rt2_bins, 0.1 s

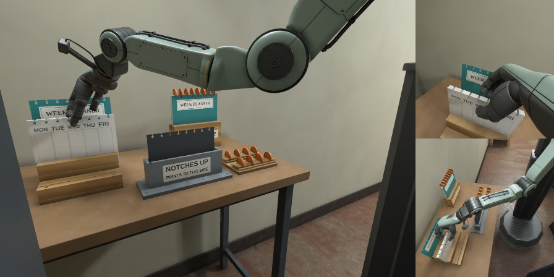R 589 -597 1004, 45 -14 -88, -1 -99 16, 31, tips 19 32 149, 31 83 150, 8 82 150, -13 48 79. Base. Camera 556 127 1112, -45 -85 -27, -88 47 -1

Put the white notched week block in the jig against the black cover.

0 128 128 126 128 128 128 206 128 129 128 128 127 128 128 127 128 128 128 128 128 128 128
